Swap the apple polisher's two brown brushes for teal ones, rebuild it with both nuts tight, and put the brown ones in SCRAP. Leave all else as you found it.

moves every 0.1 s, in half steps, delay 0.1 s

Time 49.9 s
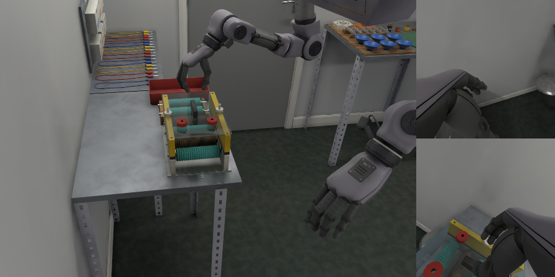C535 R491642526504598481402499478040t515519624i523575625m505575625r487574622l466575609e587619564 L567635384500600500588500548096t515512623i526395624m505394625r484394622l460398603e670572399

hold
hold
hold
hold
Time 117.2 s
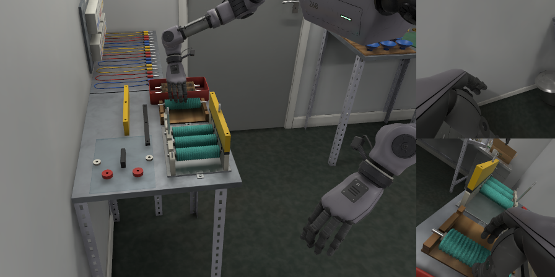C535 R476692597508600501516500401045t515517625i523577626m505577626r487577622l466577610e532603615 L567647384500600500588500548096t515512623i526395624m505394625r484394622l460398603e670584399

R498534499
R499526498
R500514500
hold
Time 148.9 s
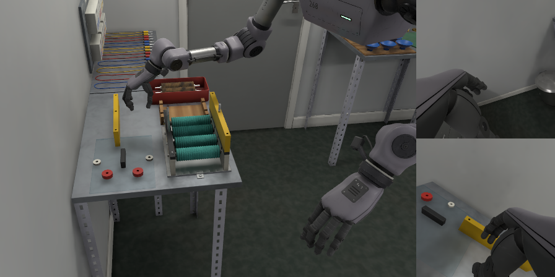C535 R435676553502600492402500481044t515517624i523576625m505576625r487577621l466577609e534624585 L567648384500600500588500548096t515512623i526395624m505394625r484394622l460398603e670584399

R405508548507498504500
R414518543507498504500
R431532535507500502500
R460540519504500501500
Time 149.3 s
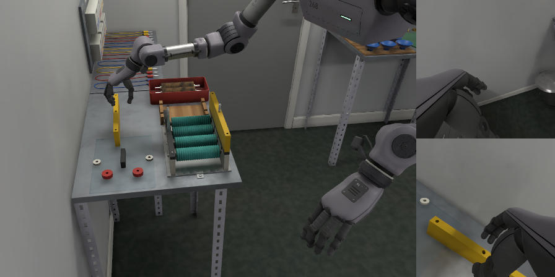C535 R416679563501600496402500479044t515517624i523577625m505576625r487577621l466577609e518618578 L567647384500600500588500548096t515512623i526395624m505394625r484394622l460398603e670584399

R483538507
R498526501
R500512500
hold
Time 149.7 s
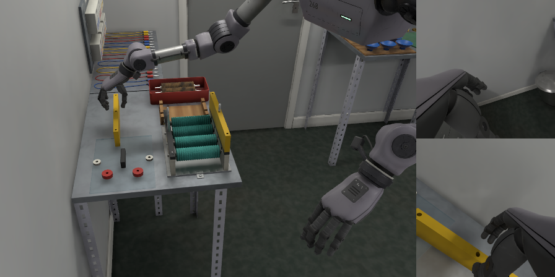C535 R413685565501600497402500479044t515517624i523577625m505576625r487577621l466577609e514617574 L567647384500600500588500548096t515512623i526395624m505394625r484394622l460398603e670584399

hold
R502512499t500501500i500499500m500499500r500499500l500498500
R500528500t500504500i500496500m500495500r500496500l501495500
R500544500t500505500i500495500r500495500l501494500
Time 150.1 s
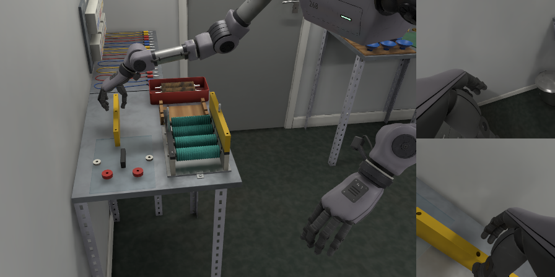C535 R412687565500600497402500479043t515518624i523576625m505576625r487576621l466576609e514617572 L567647384500600500588500548096t515512623i526395624m505394625r484394622l460398603e670584399

R499550498i500495500m500495500r500495500l501495500
R500546500t500504500i500496500m500495500r500496500l501495500
R500534500t500503500i500496500m500495500r500496500l501495500
R500518500t500504500i500496500m500495500r500496500l501495500
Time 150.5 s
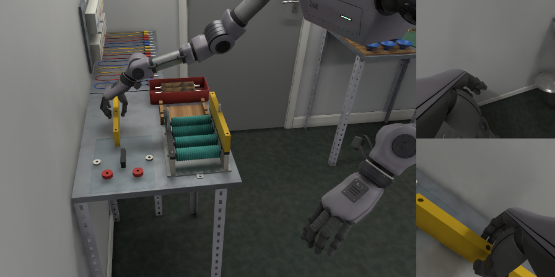C535 R412696565500600497402500479031t515523624i523570625m505569625r487570621l467569609e509614567 L567647383500600500588500548096t515512623i526395624m505394625r484394622l460398603e670584399

Rt500504500i500496500m500495500r500496500l501495500
Rt500504500i500496500m500495500r500496500l501496500
Rt500504500i500496500m500495500r500496500l501496500
Rt500504500i500495500m500495500r500496500l501496500
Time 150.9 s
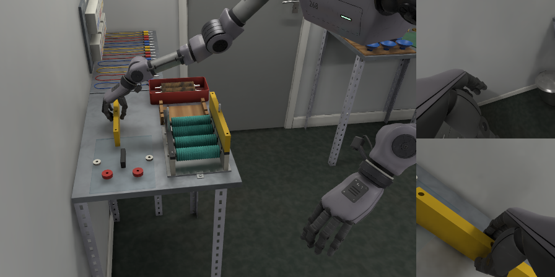C535 R412697564500600497402500479021t515528624i522565625m505562625r488565621l469563609e508614566 L567647384500600500588500548096t515512623i526395624m505394625r484394622l460398603e670584399

Rt500504500i500495500m500494500r500496500l501496500
Rt500504500i500495500m500500499r500496500l501496500
Rt500499500i500495500r500496500l501495500
Rt500502500i500499500m500497499r500495500l500499500
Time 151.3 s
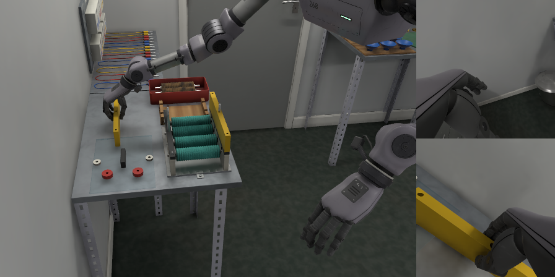C535 R412697564500600497402500479016t515529625i522560626m505560626r488560621l469559609e508614566 L567647384500600500588500548096t515512623i526395624m505394625r484394622l460398603e670584399

Rt501516496i500494498m500493499r501493500l500499500
Rt503529489i499488495m500491497r500497499l500498500
Rt504537483i499483492m500490495r500495498l500497499
Rm500490495r500494497l500497499
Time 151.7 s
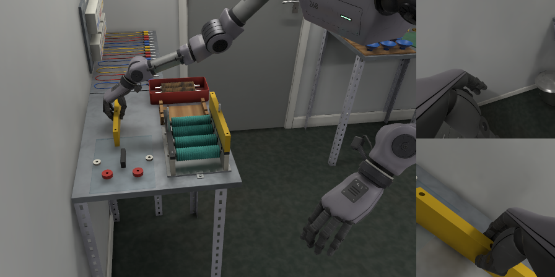C535 R412697565500600497402500479012t515531625i521558625m505558625r488558622l470557610e508614566 L567647384500600500588500548096t515512623i526395624m505394625r484394622l460398603e670584399

R500498500r500495498l500497499
R500484500500498500500t504534484m500489495l500499500
R501466498501494502500
R507442496501492502500
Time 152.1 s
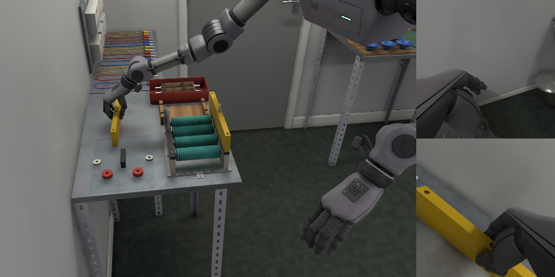C535 R413696564500600497402500478012t516532624i522560625m505558625r488557622l470556609e511615569 L567647383500600500588500548096t515512623i526395624m505394625r484394622l460398603e670584399

R521422492500492500500
R542414485
R560418476
R571422471500502500500
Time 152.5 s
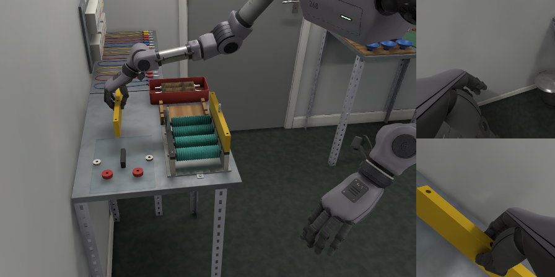C535 R418680562500600498403499474012t516532624i522560625m505558625r488557622l470556609e524620581 L567647384500600500588500548096t515512623i526395624m505394625r484394622l460398603e670584399

R573424470
R574426466502502499500
R573430462
R575436453t503533485i499482492l500498500
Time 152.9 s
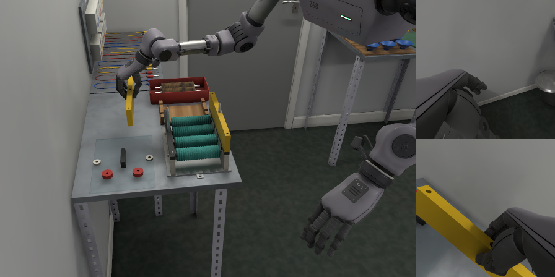C535 R434666556499600499403499475012t516532624i522560625m505558625r488557622l470556609e535622590 L567648384500600500588500548096t515512623i526395624m505394625r484394622l460398603e670584399

R575440447
R575452439499502498500
R574456429
R572464427t502533485r500495498l500498499
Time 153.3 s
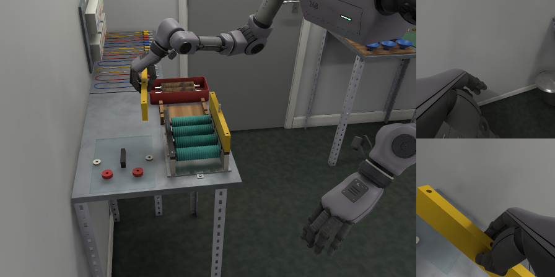C535 R449654544499600500403499476012t516532624i522560625m505558625r488557622l470555610e545627585 L567648384500600500588500548096t515512623i526395624m505394625r484394622l460398603e670584399

R569466426
R567474431
R560486439l499500500
R543502460
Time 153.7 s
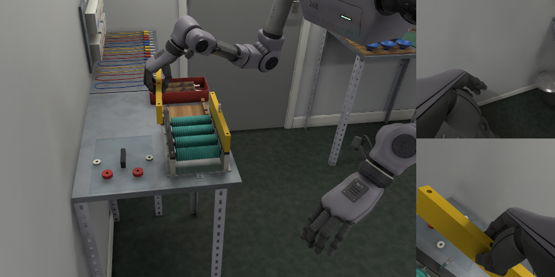C535 R463649530499600499403499477012t516532624i522560625m505558625r488557621l470555609e557634563 L567647383500600500588500548096t515512623i526395624m505394625r484394622l460398603e670584399

R523514477
R506514492
hold
hold
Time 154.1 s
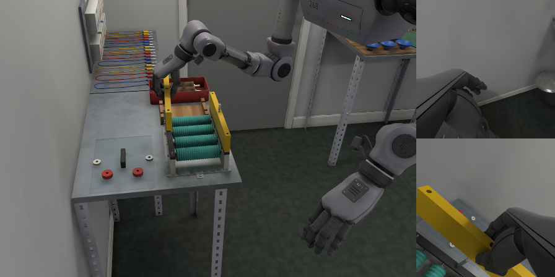C535 R468651526500600500403500476012t516532624i522560625m505558625r488557621l470555609e561635557 L567647384500600500588500548096t515512623i526395624m505394625r484394622l460398603e670584399

hold
R500498500500498500500
R500498500500494500500
R499498502499492498500
R499502502
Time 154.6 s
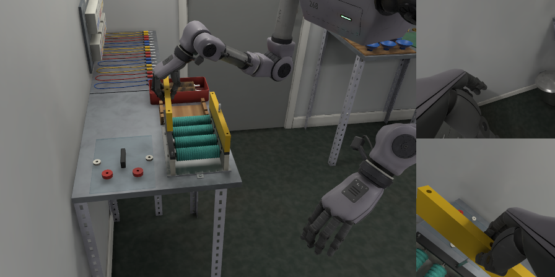C535 R468651526500600499404500474012t516532624i522560625m505558625r488557621l470555609e560635559 L567647384500600500588500548096t515512623i526395624m505394625r484394622l460398603e670584399

R498508501
R499512498
R500510500t501533485m500488494l499499500
R500508500l499499500
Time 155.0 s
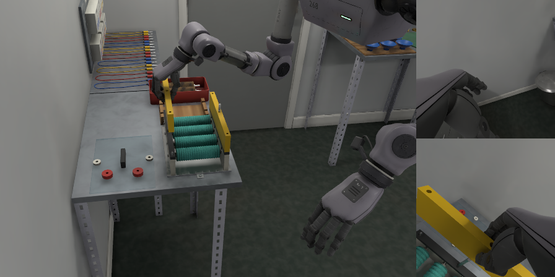C535 R468653526501600499404500472012t516532624i522560625m505558625r488557621l470555609e561635560 L567647383500600500588500548096t515512623i526395624m505394625r484394622l460398603e670584399

R500504500l499499500
Rl499499500
Rl499499500
Rl499498500
Ri499482493l499498499
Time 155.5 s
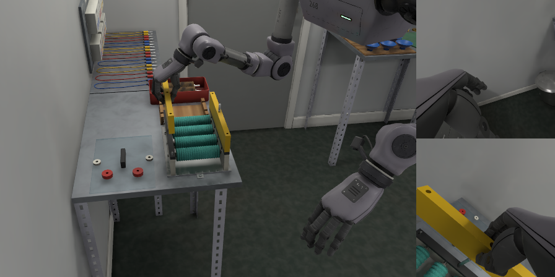C535 R468654526501600499404500472012t515532624i522559625m505558625r488557621l470556610e561635560 L567647384500600500588500548096t515512623i526395624m505394625r484394622l460398603e670584399

R500502500l499498499
R500508500l499498500
R500518500t501532485l498500500
R498530501l498499500
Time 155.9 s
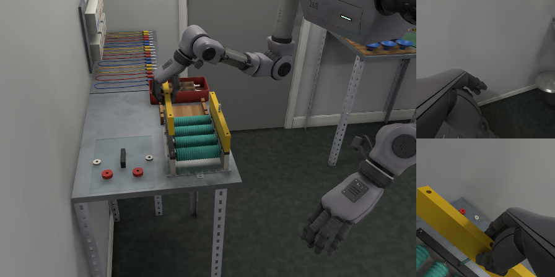C535 R468656526501600499404501472012t515532624i522560625m505558625r488557621l470555609e562635560 L567647384500600500588500548096t515512623i526395624m505394625r484394622l460398603e670584399

R498546501l499498500
R500554500l498499500
R500558500t502533485l498498500
R500552500l498498499
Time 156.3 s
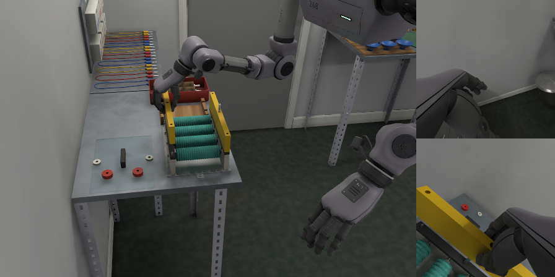C535 R468667526501600499404501472012t515532624i522559625m505558625r488557621l470556610e565635561 L567647384500600500588500548096t515512623i526395624m505394625r484394622l460398603e670584399

R500538500l498498499
R500524500l498498500
Rl498500500
Rl498499500
